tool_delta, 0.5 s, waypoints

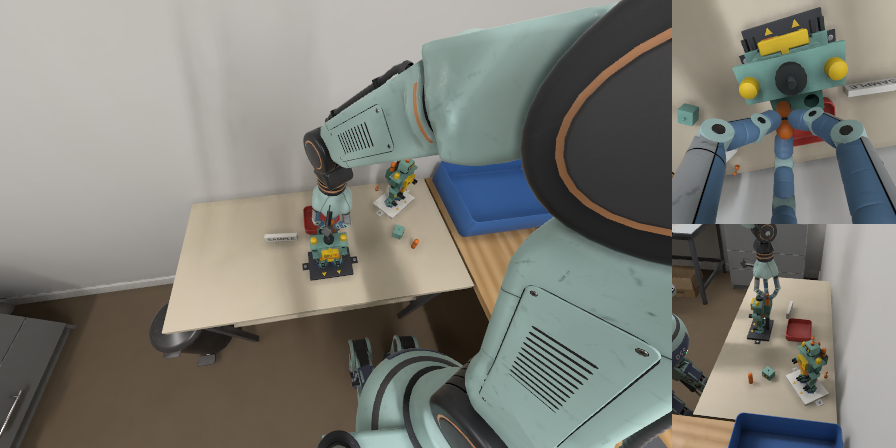R -9 505 319, -1 100 2, -81 -2 59, 11, tips 0 -12 146, 11 7 147, -14 8 147. Base. Camera 705, 0 85 53, 100 0 0

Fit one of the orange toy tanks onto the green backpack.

R500500507500500500489t500505497i491496496m508496496
